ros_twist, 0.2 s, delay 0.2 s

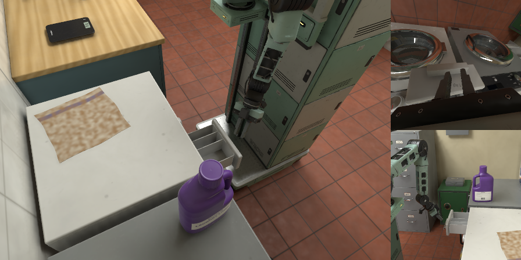R 418 290 809, 44 32 -84, -39 91 13, 22. Camera 886 746 1642, -29 -53 -80, -89 46 3

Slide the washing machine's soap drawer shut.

twist: {linear: {x: 0.007, y: 0.000, z: 0.000}, angular: {x: 0.00, y: 0.00, z: 0.00}}
gripper: {position: 0.022}
